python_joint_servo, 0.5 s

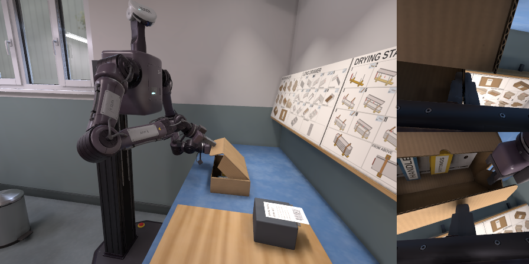R joints 14 44 -68 130 22 -49 47, 425 -2 182, 74 44 -52, -36 90 24, 0. L joints 4 29 -70 95 72 -8 28, 489 138 116, 100 9 -1, -9 99 -7, 2. Torso joints 778. Base. Camera 496 -876 437, -16 96 -22, 98 17 3
right.servo_j([0.248, 0.775, -1.179, 2.275, 0.382, -0.853, 0.814])
right.gripper.move(0.000)
left.servo_j([0.074, 0.509, -1.217, 1.662, 1.263, -0.142, 0.490])
left.gripper.move(0.002)
torso.move(0.778)
base.move(0.000, 0.000, 0.000)

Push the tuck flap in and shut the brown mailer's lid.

right.servo_j([0.248, 0.776, -1.179, 2.277, 0.382, -0.855, 0.815])
left.servo_j([-0.021, 0.496, -1.167, 1.701, 1.261, -0.062, 0.447])
left.gripper.move(0.016)
